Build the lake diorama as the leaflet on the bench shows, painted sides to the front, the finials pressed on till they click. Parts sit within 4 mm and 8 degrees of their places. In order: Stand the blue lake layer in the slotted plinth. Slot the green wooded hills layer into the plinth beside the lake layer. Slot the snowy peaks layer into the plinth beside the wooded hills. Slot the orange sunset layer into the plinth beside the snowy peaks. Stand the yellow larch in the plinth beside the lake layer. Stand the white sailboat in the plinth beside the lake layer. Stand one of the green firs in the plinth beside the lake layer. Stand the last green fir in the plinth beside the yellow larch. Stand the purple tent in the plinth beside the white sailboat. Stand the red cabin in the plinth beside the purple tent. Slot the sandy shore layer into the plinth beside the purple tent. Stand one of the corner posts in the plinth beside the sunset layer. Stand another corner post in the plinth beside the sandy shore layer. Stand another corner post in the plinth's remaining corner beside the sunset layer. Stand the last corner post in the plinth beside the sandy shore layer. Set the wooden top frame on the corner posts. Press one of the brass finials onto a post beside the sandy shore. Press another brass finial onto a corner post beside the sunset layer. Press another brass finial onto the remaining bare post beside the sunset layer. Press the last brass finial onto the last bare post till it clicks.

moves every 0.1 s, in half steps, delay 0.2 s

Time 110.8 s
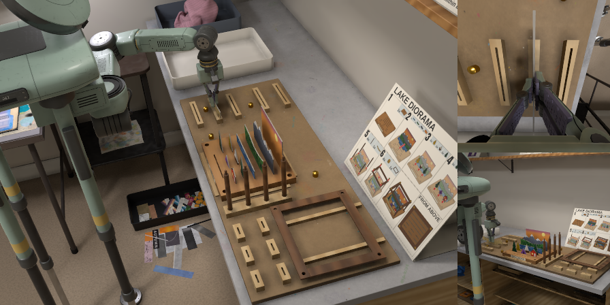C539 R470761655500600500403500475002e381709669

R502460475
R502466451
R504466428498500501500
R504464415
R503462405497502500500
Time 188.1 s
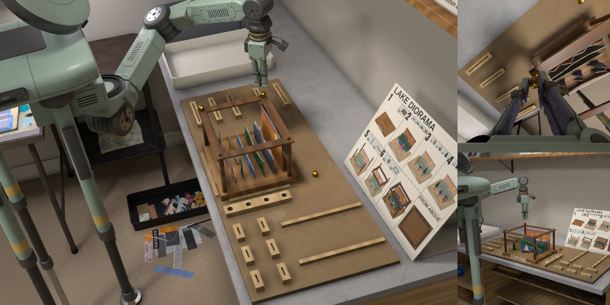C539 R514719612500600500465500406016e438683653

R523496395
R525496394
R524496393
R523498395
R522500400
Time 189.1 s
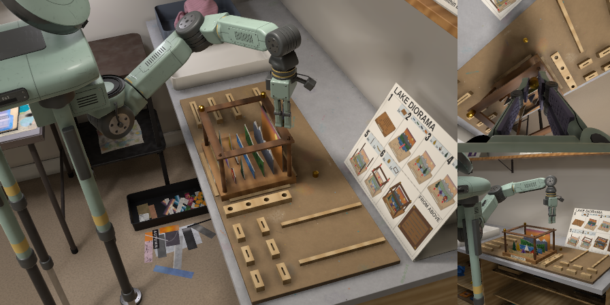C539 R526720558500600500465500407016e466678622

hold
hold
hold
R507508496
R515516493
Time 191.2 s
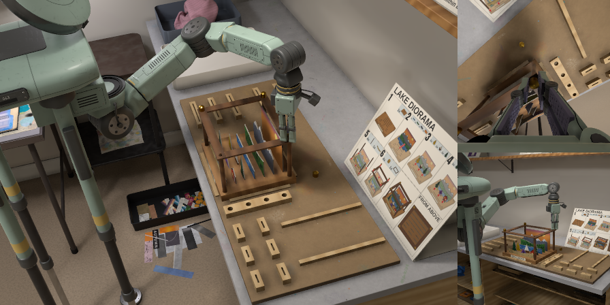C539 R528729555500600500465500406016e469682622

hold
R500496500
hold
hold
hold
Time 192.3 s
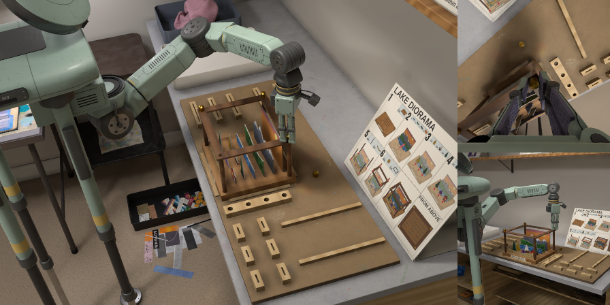C539 R528729555500600500465500407023e469682622

hold
R500496500
R500478500
R502458499
R503450500
R507454502500502500505
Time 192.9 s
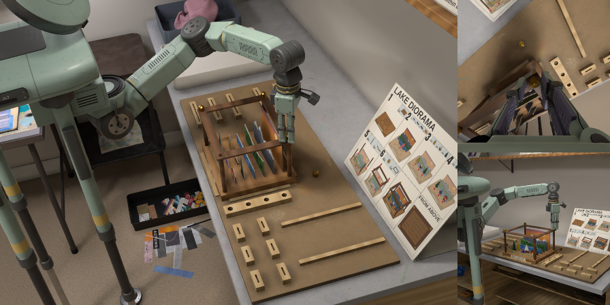C539 R528727555500600500464500407028e468681621

R513472502500514500500
R518490503501528502500
R522502505501536502500
R525506505500538500500
R525506505500536500500
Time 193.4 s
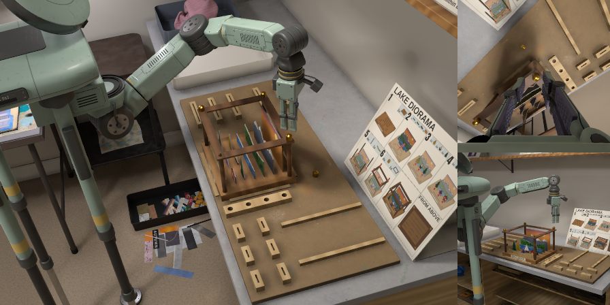C539 R531718556500600500455500411033e469679618

R527506503502536499500
R525510505500536497500
R522512505499536498500
R521512503500532500500
R520518501500530500500
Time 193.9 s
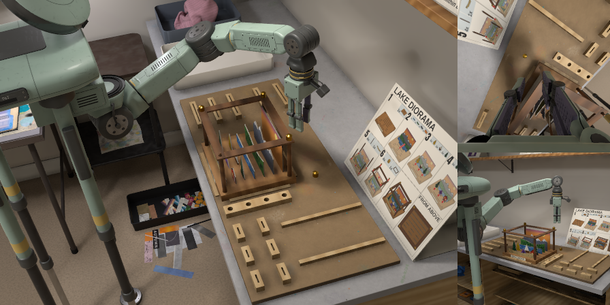C539 R538720557500600500426500433033e473683614

R520536504500524500500
R521556506500520500500
R522578505502522499500
R521596503502524499500
R518598503499524498500
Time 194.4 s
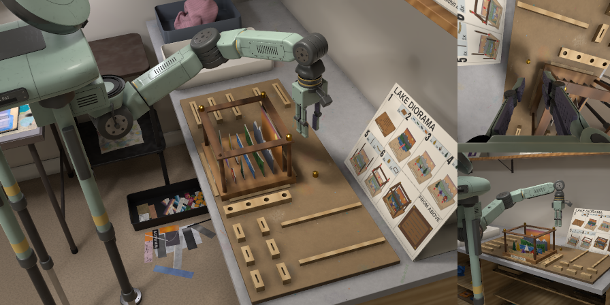C539 R544728558499600500411500454033e476688613

R515594503499524498500
R513584502500518500500
R507568502500508500500
R503548500
R500530500
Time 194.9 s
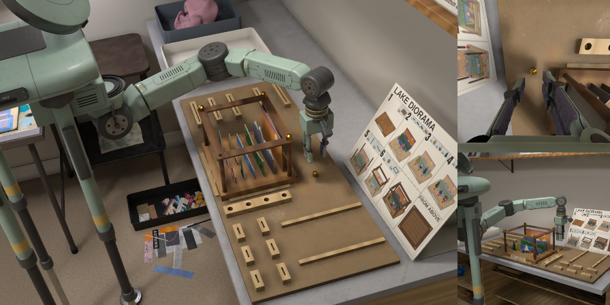C539 R548754559500600500403500474033e479701615

R500514500
hold
hold
R498520501
R498538501
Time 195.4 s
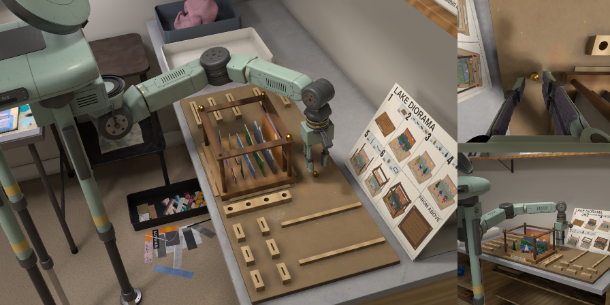C539 R549761559500600500403500475033e479705616

R500540500
R500530500
R499514498
R500504500
hold
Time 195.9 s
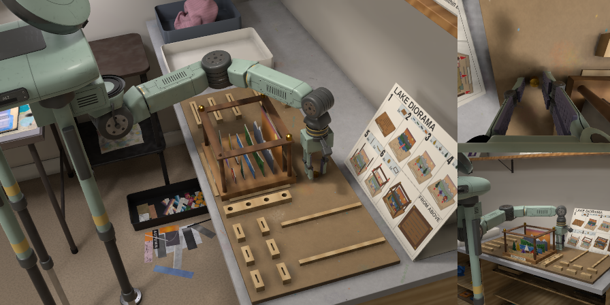C539 R549769559500600500403500475033e480709617

R500500500500502500467
hold
hold
hold
hold
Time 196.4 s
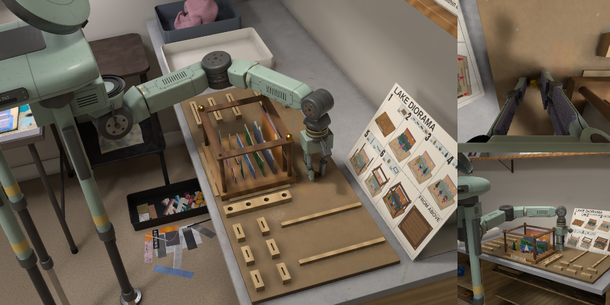C539 R549770559500600500403500476023e480709617

hold
hold
hold
hold
R500498500
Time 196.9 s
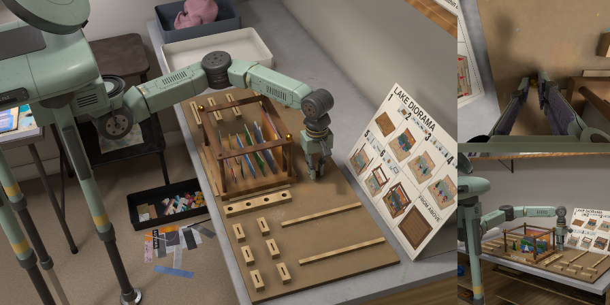C539 R549769559500600500403500476016e480709617

R500494500
R500476500
R497454500
R490428498
R483412496
R478404495
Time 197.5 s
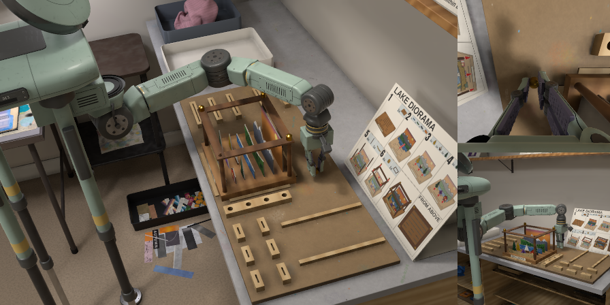C539 R548764559500600500403500476016e479706617

R475402495
R476400494
R476400494
R475410495
R471424494
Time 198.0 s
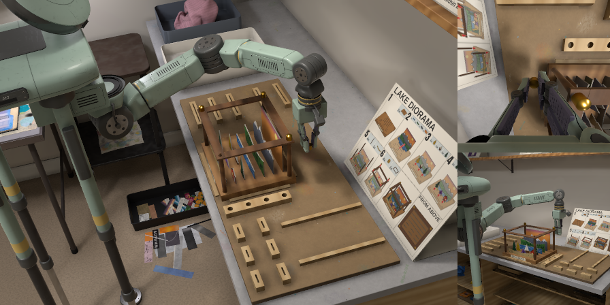C539 R543738558501600500403501476016e476693617

R452448491
R430466486
R415482484
R405494482e476494536
R399498481
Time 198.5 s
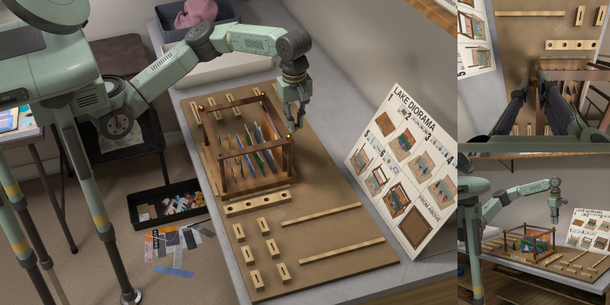C539 R530720555501600500403501476016e471683619

R398498480
R400498478
R400498478
R399498481
R402498481
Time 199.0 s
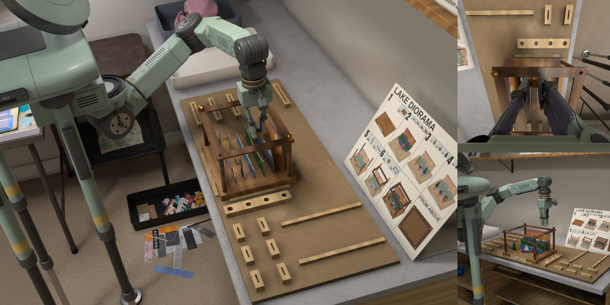C539 R503718550501600501403501476016e464680628

R420508484
R443518489
R468524493e507516505
R486524496e514526504
R496516498e511518501
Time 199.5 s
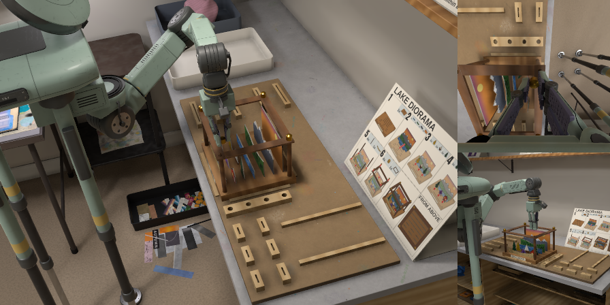C539 R480720545501600501403501476016e459677631

hold
hold
hold
R502510493
R504518486
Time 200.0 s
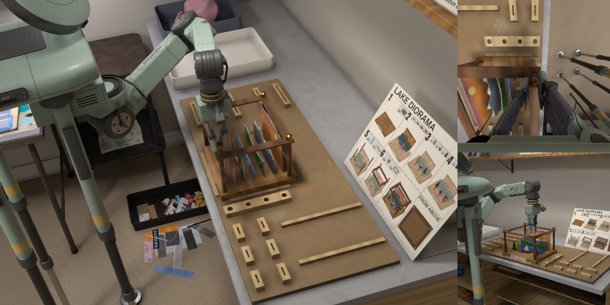C539 R478723545500600500403500476016e461680631

R501518489
R500516494
R500518500
R501520502
R500520500
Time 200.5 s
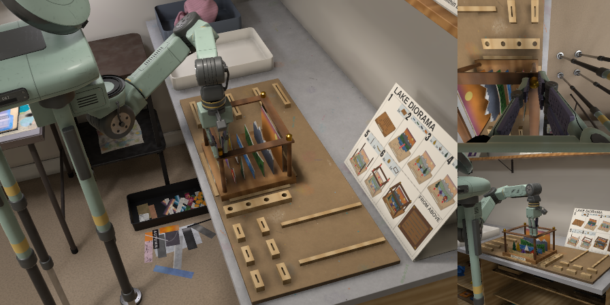C539 R479727543500600500403500476016e463681630

R500522500
R500522500
hold
hold
hold
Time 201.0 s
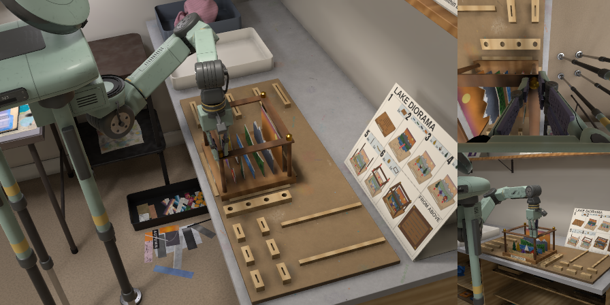C539 R479729543501600500403501476016e463682630

R501506502
R501496502
hold
R498496501
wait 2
R500502500
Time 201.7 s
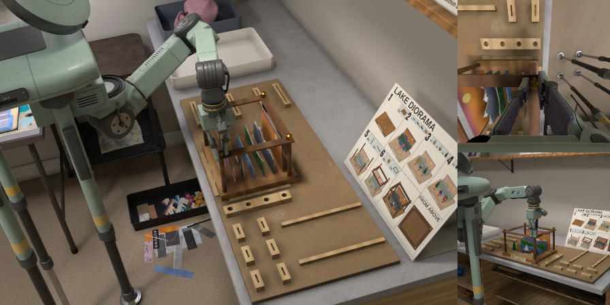C539 R479729543500600500403500476016e463682631

R500504500501498502512
R500504500
R500502500500500500500
hold
R500498500
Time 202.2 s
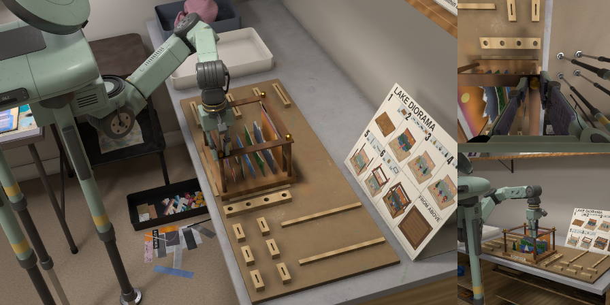C539 R479730543500600501403500475026e463682630

R500484500
R499468498
R499446498
R496432498500500500522
R475436495
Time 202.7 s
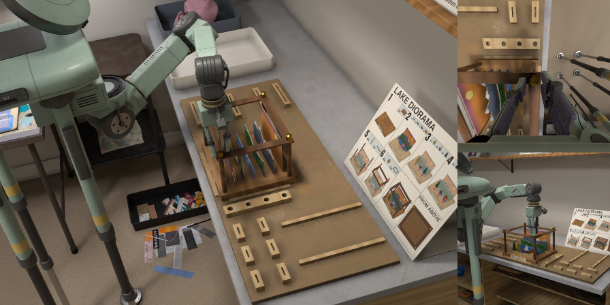C539 R479725543500600500403500475028e462681630

R454444489e491474487
R446456486e508494482
R449468486e516502481
R462480490e507496486
R474486494
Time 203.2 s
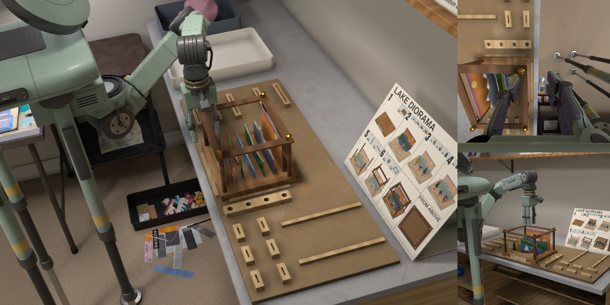C539 R469709540501600500403501475050e461675627

R486494496
hold
hold
hold
hold
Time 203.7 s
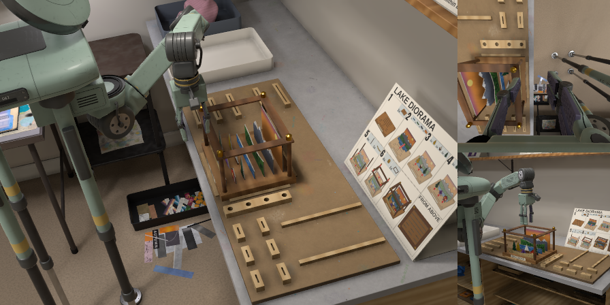C539 R464707539500600500403500475050e461673625

hold
hold
hold
hold
hold
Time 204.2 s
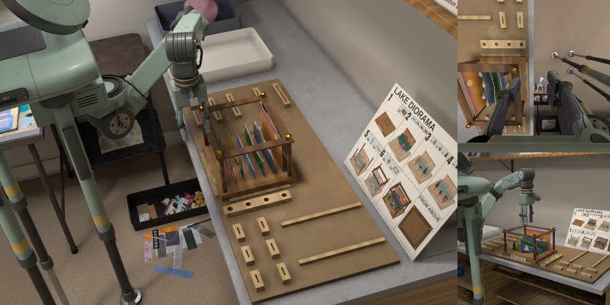C539 R464707539500600500403500475050e461674625

hold
hold
hold
hold
hold
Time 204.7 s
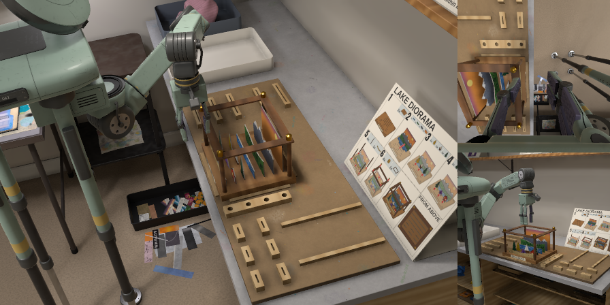C539 R464707539500600500403500475050e461674625

done
